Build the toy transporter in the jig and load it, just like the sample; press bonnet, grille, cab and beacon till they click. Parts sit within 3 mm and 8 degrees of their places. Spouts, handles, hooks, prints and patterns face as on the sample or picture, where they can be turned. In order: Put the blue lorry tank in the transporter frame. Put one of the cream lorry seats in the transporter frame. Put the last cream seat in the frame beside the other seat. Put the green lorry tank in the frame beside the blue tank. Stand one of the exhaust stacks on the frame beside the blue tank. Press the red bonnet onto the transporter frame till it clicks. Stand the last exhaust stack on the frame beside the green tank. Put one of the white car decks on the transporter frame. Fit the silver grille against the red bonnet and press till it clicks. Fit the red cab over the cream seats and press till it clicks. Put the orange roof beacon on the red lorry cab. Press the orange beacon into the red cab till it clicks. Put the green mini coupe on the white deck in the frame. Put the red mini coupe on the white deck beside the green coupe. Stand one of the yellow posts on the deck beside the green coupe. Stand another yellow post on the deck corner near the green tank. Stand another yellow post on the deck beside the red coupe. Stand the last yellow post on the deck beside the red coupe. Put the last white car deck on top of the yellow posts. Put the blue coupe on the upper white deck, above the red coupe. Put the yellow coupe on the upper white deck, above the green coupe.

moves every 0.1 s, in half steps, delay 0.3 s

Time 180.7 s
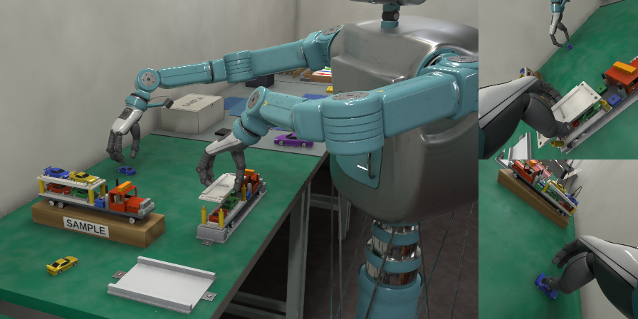C521 R420632606500600500436500423034t515523624i524572625m507572625e501576643 L492621529500600500593500463046t515484624i524423625m506423625e545562454

hold
R499502498
hold
hold
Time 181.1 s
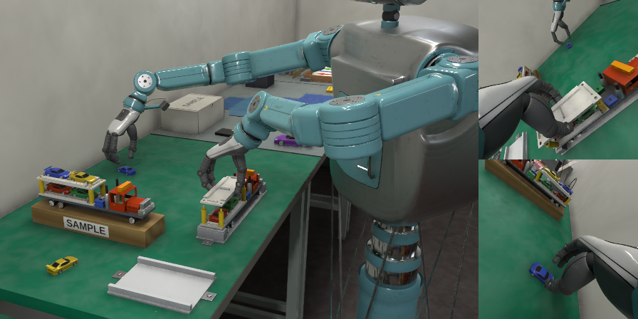C521 R418634609500600500433500425037t515521624i524573625m507573625e501577642 L493622530500600500593500464046t515484624i524423625m506423625e545563454

R500498500
hold
hold
hold
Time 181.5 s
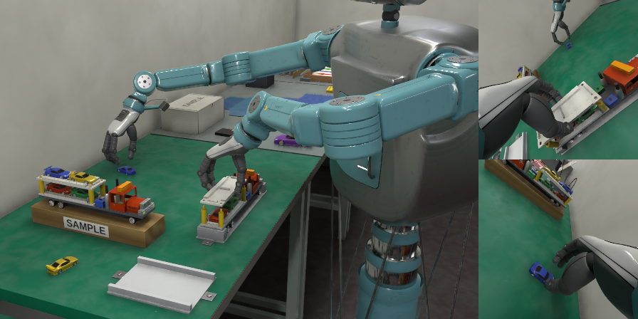C521 R418634609500600500433500425037t515521624i524573625m507573625e501577642 L493622530500600500593500464046t515484624i524423625m506423625e545563454

R502498499
hold
hold
hold
L500502500
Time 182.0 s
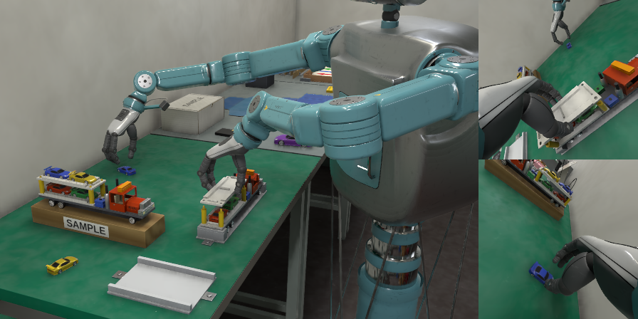C521 R418634608500600500433500425037t515521624i524573625m507573625e501577642 L493622530500600500593500464046t515484624i524423625m506423625e545562454

L499504498502502499500
L499506498
L499508498
L500510500499500498500
L501510502
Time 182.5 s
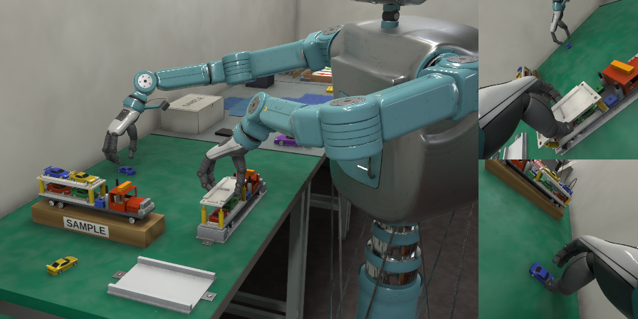C521 R418634609500600500433500425037t515521624i524573625m507573625e501577642 L492623529500600501593500463046t515484624i524423625m506423625e545563454

L501510502
L502510499
L500510500
L500510500
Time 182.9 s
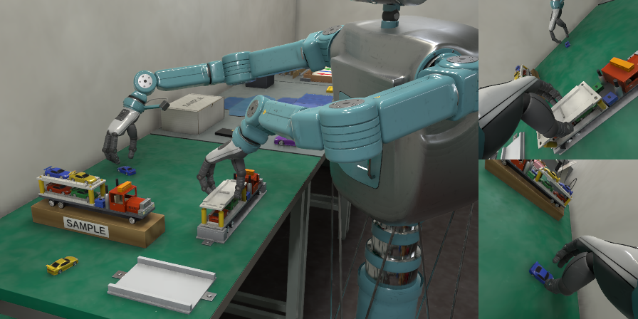C521 R418634609500600500433500425037t515521624i524573625m507573625e501577642 L493625530501600501593499463046t515484624i524423625m506423625e545564454

L500506500
hold
hold
R502508499 Lt500486498i499507499m500506499
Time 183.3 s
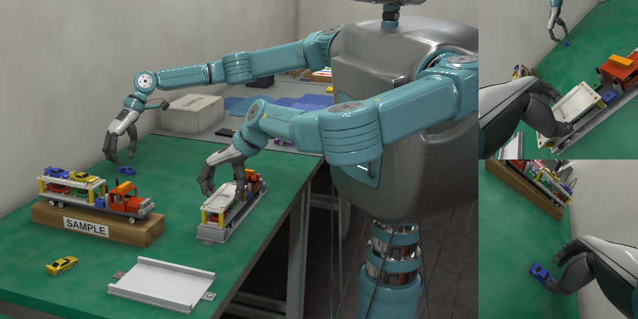C521 R418634608500600500433500425037t515521624i524573625m507573625e501577642 L493627530501600501593499463046t515485624i524423625m506423625e545565454

R503516498 Lt500499500i500500501m500501500
R505524497 L500502500t500501500i500499500m500499500
R508530497500498500500 L500500500t500501500i500499500m500498500
R506528498 Lt500501500i500498500m500498500
R504520499500498500500t500503500i500498500m500497500 L500496500t500502500i500497500m500497500
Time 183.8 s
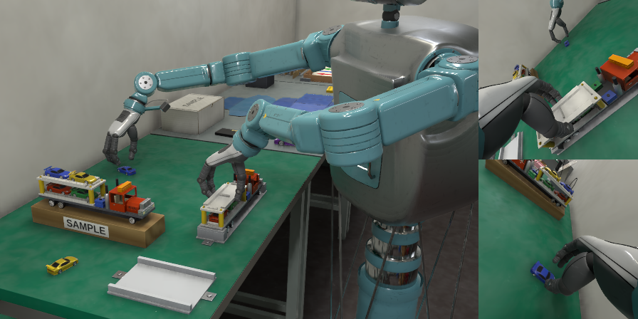C521 R418635608500600500433500425037t515521624i524573625m507573625e501577642 L493627530501600501593499463048t515486624i524422626m506422625e546565454

R502510499t500505500i500496500m500495500 L502486499498500501500t500505500i500495500m500495500
R500504500m500495500 L501472494499500503500t500497500i500504500m500503500
R500502500t500504500i500496500m500495500 L507448481499498503500t500494500i500504500
Rt500503500i500496500m500495500 L512426461t500494500i500506500
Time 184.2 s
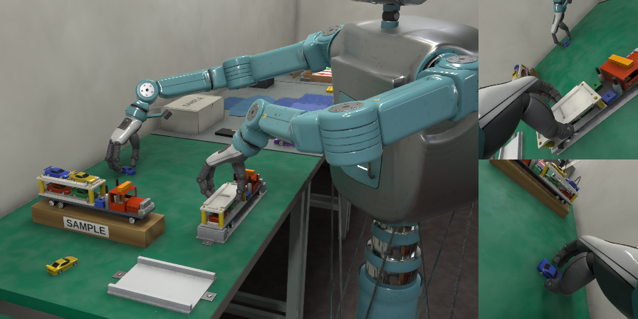C521 R419641608500600500435500424034t515523624i524572625m507571625e502580641 L493626529501600501593499463054t515488624i524419626m506419625e545565454

Rt500503500i500496500m500495500 L521418435500496500500t500495500i500506500m500505500e544442447
Rt500499500i500496500m500501500 L529424413499494498500t500496500m500505500
Ri500498500m500501500 L530444408499492498500t500496500
Rt500505499i500499500m500497499 L527466415500492500500t500498500i500502500m500501500
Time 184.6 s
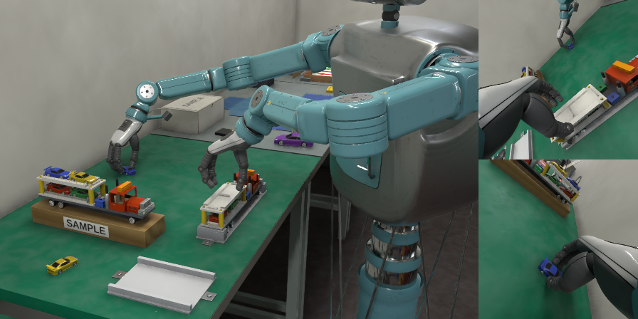C521 R419641608500600500434500424025t516527624i524567625m507566625e502580641 L494616525499600500593501464047t515484624i524422626m506422625e548559450

Rt501512497i500498499m500494498 L521486438t500494499i500504499m500503499
Rt501515496i499496498m499493497 L512496461500496500500t500499500i500500499m501501500
Rt501513497i499495499m499493498 L505500482499498498500i500499500
Ri499494499
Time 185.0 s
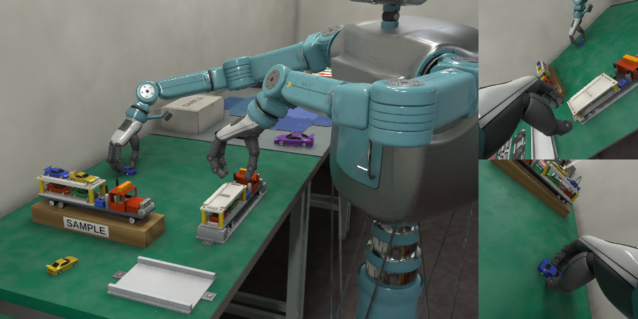C521 R419641608500600500435500424024t515526624i524565625m507565625e502580641 L500604508500600500595500469038t515480624i524427626m506427625e562552437

hold
hold
hold
L500500500
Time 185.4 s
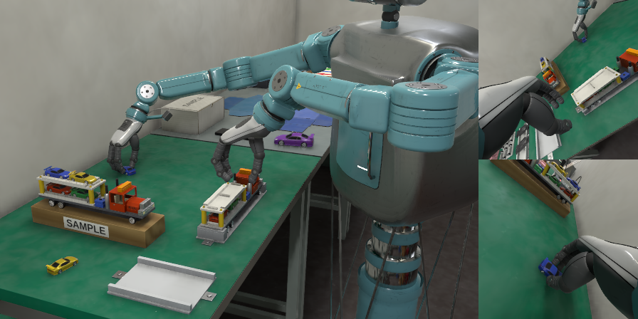C521 R419641608500600500434500424022t516528624i523565625m506564625e502580641 L501604502500600500595500470036t515479624i524428625m507428625e566552434

hold
R500502500
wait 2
B500501499
B500504493
B501510483
B502518471
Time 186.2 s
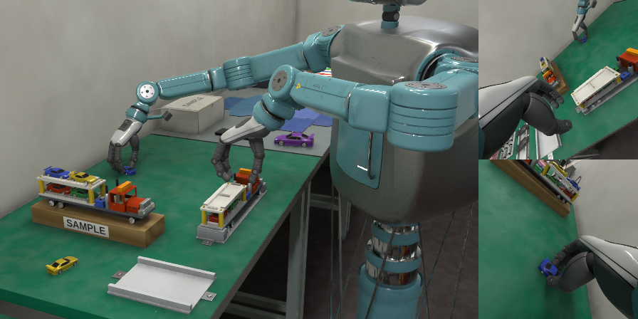C521 R419641608500600500434500425022t516528624i523565625m506564625e502580641 L501604502500600500595500470036t515479624i524428626m507428625e566552434

B503525459
B503531448
B504536439
B505540433
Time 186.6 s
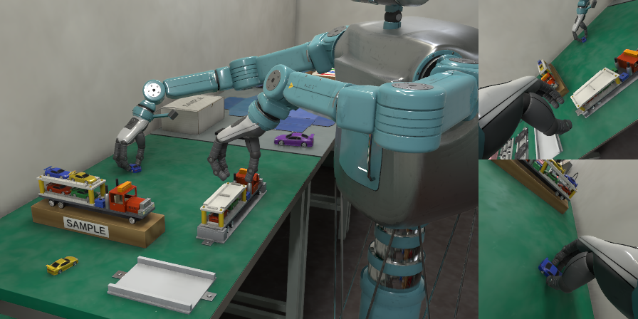C521 R424641614500600500430500429022t516528624i523565625m506564625e507580642 L499604504500600500593500464036t515479624i524428626m507428625e561552432

B506543428
Rt499512497 B506545425
B506545424
B506544425
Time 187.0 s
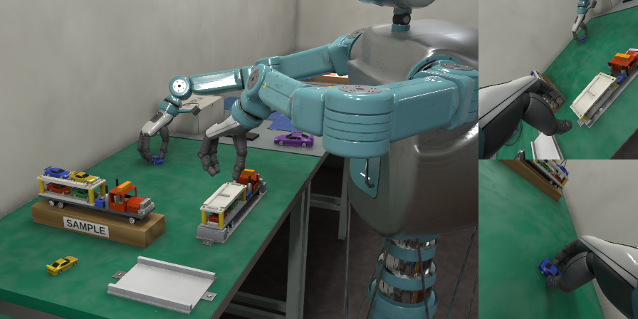C521 R440641632500600500417500444022t516528624i523565625m506564625e525580643 L493604509500600500585500447036t515479624i524428626m507428625e541552427

B506542429
B505539435
B504535442
B504529451
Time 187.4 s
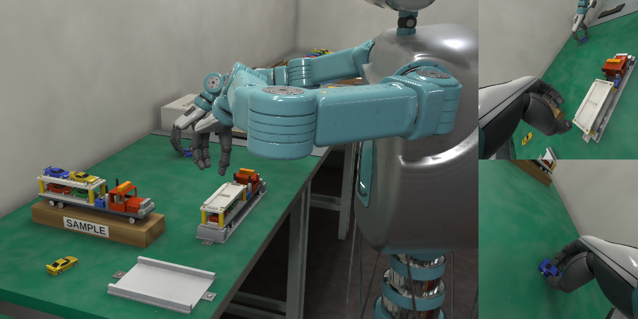C521 R463641648500600500407500464022t515528624i523565625m506564625e549580640 L486604516500600500570500429036t515479624i524428626m507428625e515552426

R500502500499500498500 B503523461
B501516472
B500509485
hold
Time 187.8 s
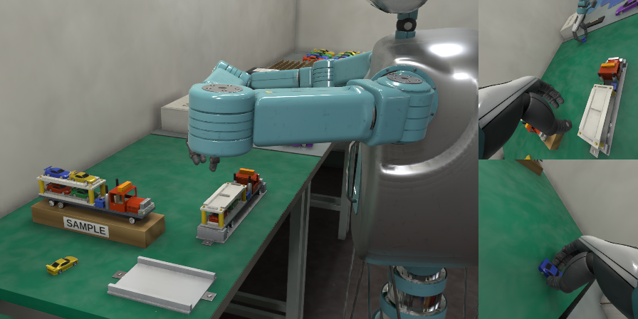C521 R483641657500600500402500481022t515528624i523565625m506564625e569580632 L482604523500600500556500417036t515479624i524428626m507428625e491552430

hold
hold
hold
Rt502512497
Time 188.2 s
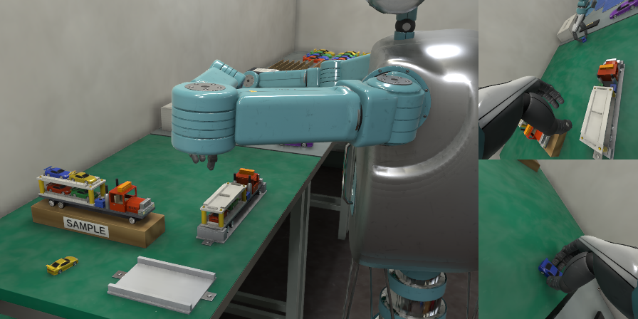C521 R486641658500600500401500484022t515528624i523565625m506564625e571580631 L482604524500600500554500416036t515479624i524428626m507428625e488552431

hold
hold
R499488498 L495500489
R500470493 L491500475500498500500
R500442476501504502500 L481500450502496499500
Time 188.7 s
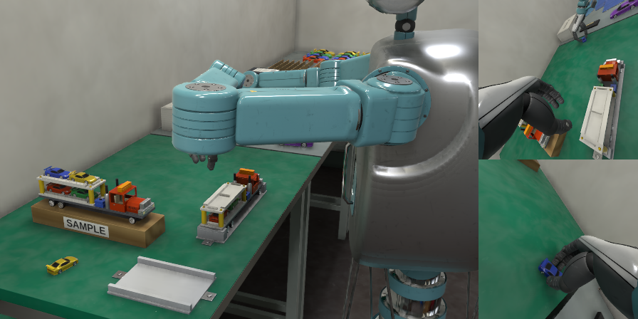C521 R486641658500600500401500484022t515528624i523565625m506564625e571580631 L482604524500600500554500416036t515479624i524428626m507428625e488552431

R502420453500506500500 L473500427500494500500
R503408421500510500500 L464500404500492500500
R503408397500512500500 L456500392500490500500
R504426377500514500500 L460502397499492498500
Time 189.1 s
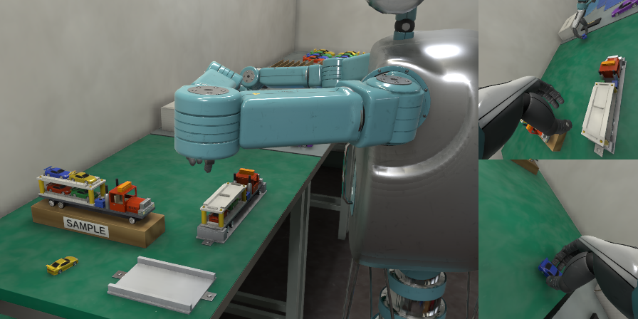C521 R486636655500600500401500485022t515528624i523565625m506564625e574578633 L480604519500600500555500417036t515479624i524428626m507428625e490552425

R503448368497514499500 L466502414499492498500
R502476366497514499500e490492499 L477500441
R502490366497514499500 L484500462500496500500e524494474
R502498364497514499500 L491500482
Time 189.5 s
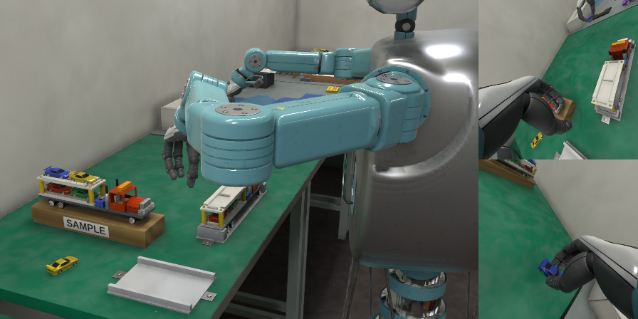C521 R487616632500600501400500494022t516528624i523565625m506564625e583571638 L471604496500600500561500420036t515479624i524428626m507428625e504554404

R502500366497514499500
R502502366497514499500 L500500500
R503500368499514498500
R505500367500514500500
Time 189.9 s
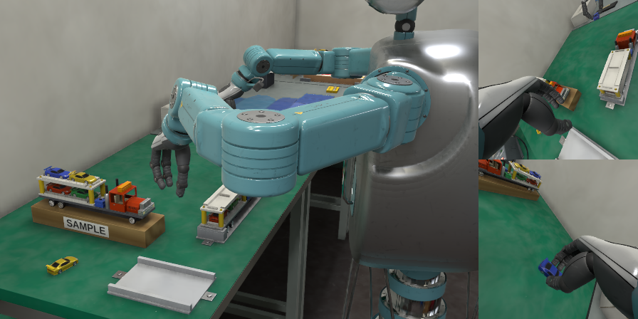C521 R488614604500600500400500505022t516528624i523565625m506564625e576573635 L468604489500600501563500422036t515479624i524428626m507428625e507554401

R502500366500516500500
R502500366499516498500e412514426
R503500368499514498500t500512497e413510414
R503500368500514500500e418510403
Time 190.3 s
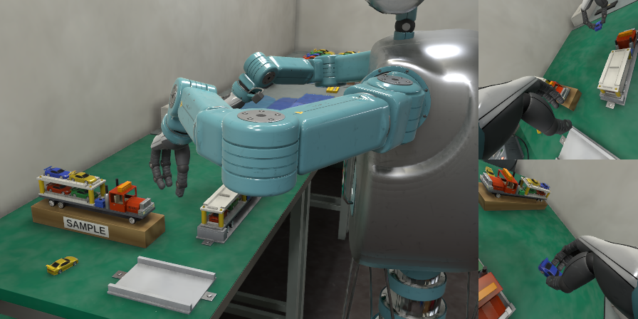C521 R488614580500600500401500513022t516528624i523565625m506564625e564576628 L468604489500600500563500422036t515479624i524428626m507428625e507554401

R503500368500514500500e425510391
R502500371500514500500e433498389
R504502377500514500500e442482392
R502512400498512501500e459488407
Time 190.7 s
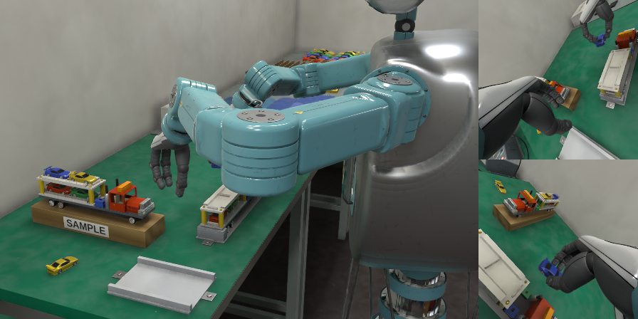C521 R489614549500600500403500526022t515528624i523565625m506564625e542580605 L468604489500600500563500422036t515479624i524428626m507428625e507554401

R502522424498508501500e477494429
R502528456500504500500e487496458
R500524478500502500500e494494480
R500516493e498498494
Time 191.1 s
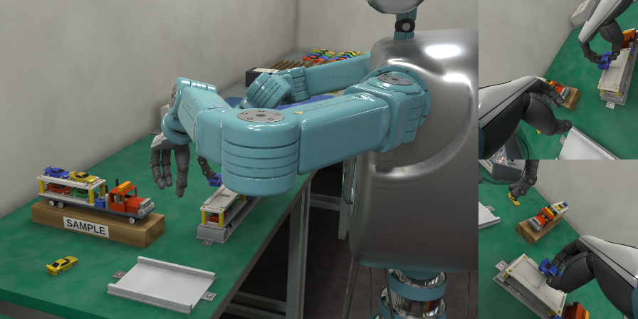C521 R489615527500600500406500534022t515528624i523565625m506564625e534578589 L468604489500600500563500422036t515479624i524428626m507428625e507553401

Re500498500
hold
hold
R499502503
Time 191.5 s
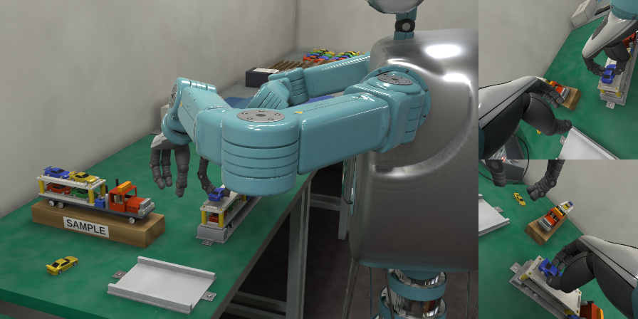C521 R489620521500600500407500536022t515528624i523565625m506564625e533577583 L468604489500600500563500422036t515479624i524428626m507428625e507553401

R498504504503498501500
R498506504
R498508501502498499500
R500510500
R500510500
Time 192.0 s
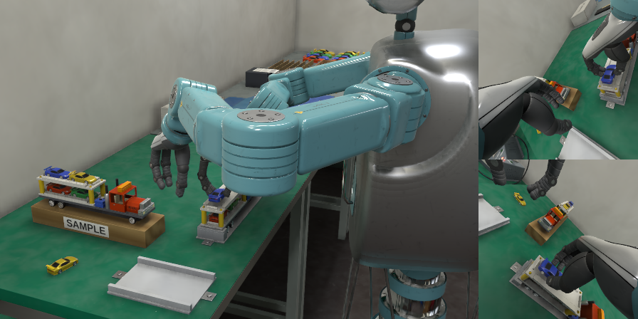C521 R489621522500600501407500536022t515528624i523565625m506564625e533577583 L468604489500600500563500422036t515479624i524428626m507428625e507553401

R500510500
R500510500
R500508500
hold
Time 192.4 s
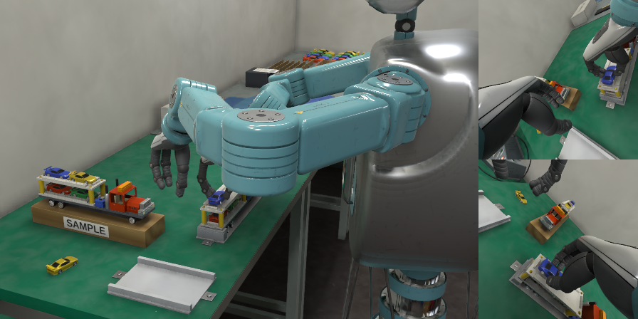C521 R489622522500600501406500535022t515528624i523565625m506564625e533578583 L468604489500600500563500422036t515479624i524428626m507428625e507553401

hold
Rt500506499i500497499m500497499 L489502498498498501500
R500502500t501500500i500500501m500499500 L473502496498496501500
R500500500t500499500i500501500m500501500 L448504491500492500500
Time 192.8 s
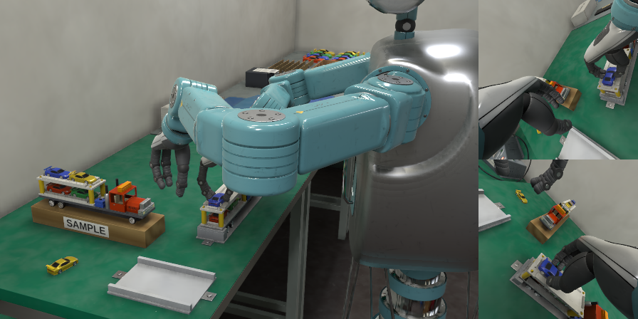C521 R489624522500600501406500535022t515528624i523565625m506564625e533578583 L468604489500600500563500422036t515479624i524428626m507428625e507553401

Rt500499500i500502500m500502500 L425508488500490500500
R500498500t500499500i500503500m500503500 L399522486500486500500
R500496500t500498500i500503500m500503500 L382538483500484500500
R501484502498500501500t500497500i500503500 L376558480501484502500
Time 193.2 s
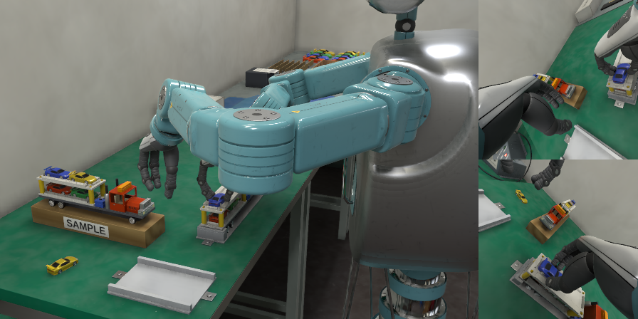C521 R489623522500600501406500535025t515526624i523565626m506565626e533578583 L461604488500600500566500425036t515479624i524428626m507428625e506554402

R502470506t500499500m500503500e494470513 L376570480501484502500
R506444523498496501500e493446533 L381578481499484503500
R512424543499492498500e502442554 L390578483499484503500e462530569
R521424575499486498500e521454585 L413574486499486503500
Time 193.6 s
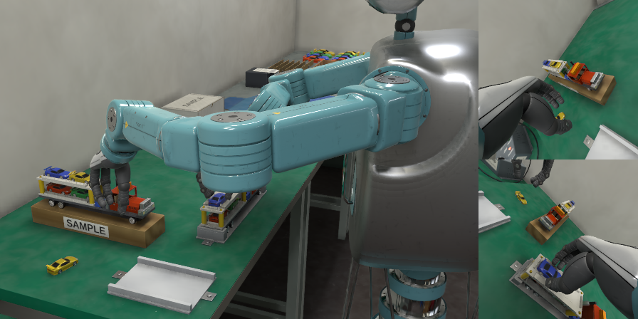C521 R489621522500600501406500535030t515524624i523569626m506568626e533578583 L436613484501600500573499432036t515479624i524428626m507428625e499556410

R530438598500482500500e541468607 L437564489499490503500
R535464616500480500500e564482628 L465548495
R536484625500478500500e585492626 L482528498
R536496630500478500500e605498625 L494512499
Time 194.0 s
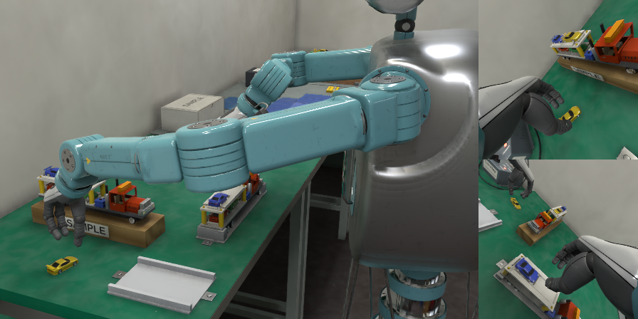C521 R492607533500600500404500528031t515524624i523570626m506570626e534567594 L416629481501600500580499440036t515479624i524428626m507428625e492563423

R538500629502480499500e619506613
R538502629502480499500
R536502630501478497500
R538500631499478498500
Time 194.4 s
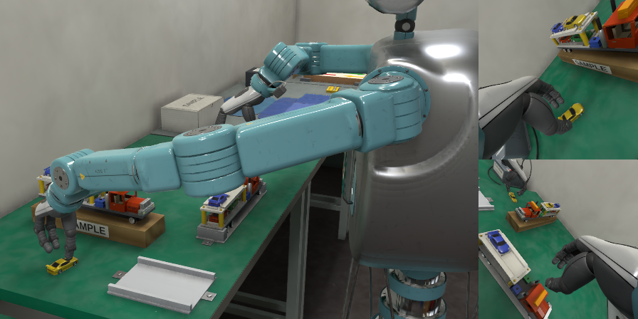C521 R500604559499600500401499512031t515524624i523570626m506570626e551565621 L412634480500600500581500441036t515479624i524428626m507428625e490567428

R536500630500480500500
R532500616500482500500
R527500598500484500500
R520500569502488499500
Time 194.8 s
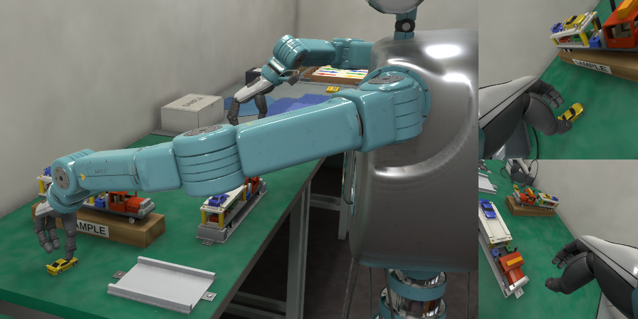C521 R508604586500600499400500497031t515524624i523570626m506570626e580565638 L413634480500600500581500441036t515479624i524428626m507428625e490567428

R513502544502492499500
R506500520
R502500506500498500500
hold
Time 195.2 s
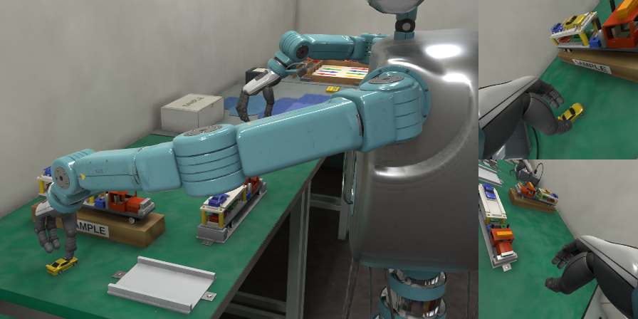C521 R513604604500600500401500486031t515524624i523570626m506570626e600562642 L413634480500600500581500441036t515479624i524428626m507428625e490567428

hold
L499508503
L499516503
L499524503
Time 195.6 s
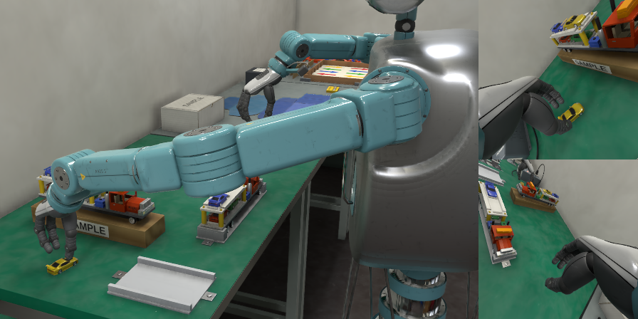C521 R514604606500600500401500485031t515524624i523570626m506570626e602561642 L413634480500600500581500441036t515479624i524428626m507428625e490567428

L499526503
L501526504
L501520504t500497500i500503500m500503500
L499510503t500495500i500506500m500505500
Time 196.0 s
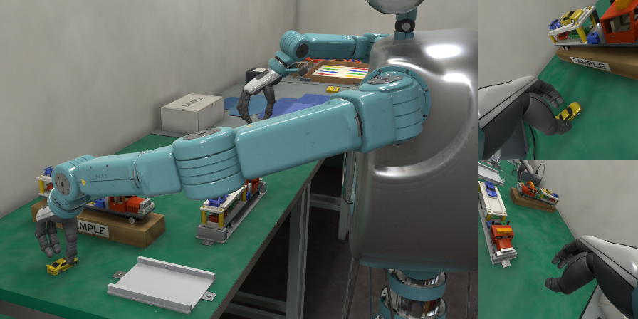C521 R514604606500600500401500485031t515524624i523570626m506570626e602561642 L412638481500600500581500441036t515479624i524428626m507428625e490569429

L500506500t500495500m500505500
Lt500495500i500506500m500505500
Lt500496500i500506500m500505500
Lt500498500i500503500m500505500
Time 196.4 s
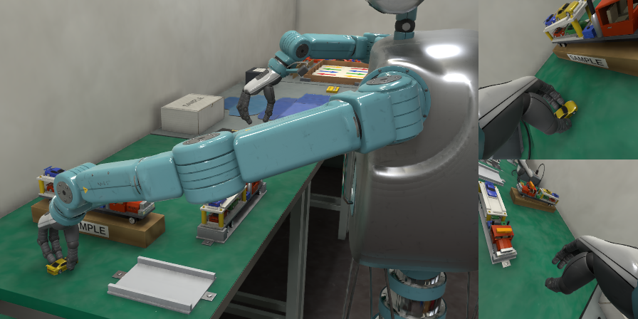C521 R514604606500600500401500485031t515524624i523570626m506570626e602561642 L412641482500600500581500441029t515476624i524432626m507431625e490571431

Lm499501499
Lt500492498i499504499m499502499
Lt501486496i499506498m499504498
Lt501485496i499507498m500505498
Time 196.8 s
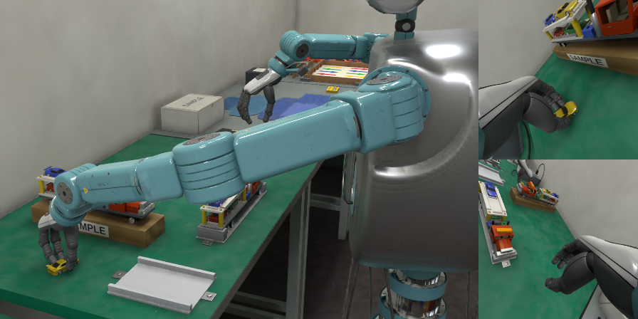C521 R514604606500600500401500485031t515524624i523570626m506570626e602561642 L413641482500600500581500441023t515474625i524436626m507436626e490571431

L500492500i499508498m500507498
L503478501
L516454506500498500500
L539426515500496500500
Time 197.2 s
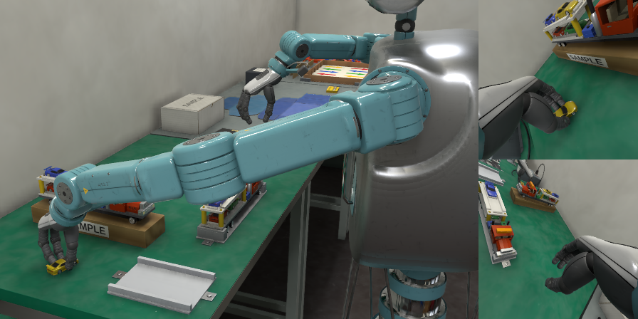C521 R514604605500600500401500485031t515524624i523570626m506570626e602561642 L413641482500600500581500441021t515472624i524436626m506435625e490571431

L567408528500494500500
L593404541500492500500e519442449
L612420552499490498500
L621444558499490498500
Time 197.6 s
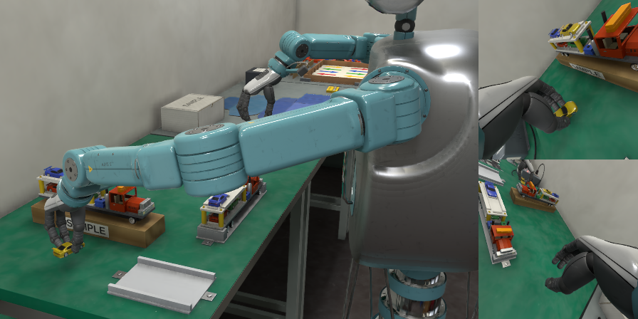C521 R514604605500600500401500485031t515524624i523570626m506570626e602561642 L418630484500600500582500443021t515472624i524436626m506436626e491566426

L623470565501490497500
L620488571502490499500
L616498576499490498500e480498538
L614502580499490498500e471500561
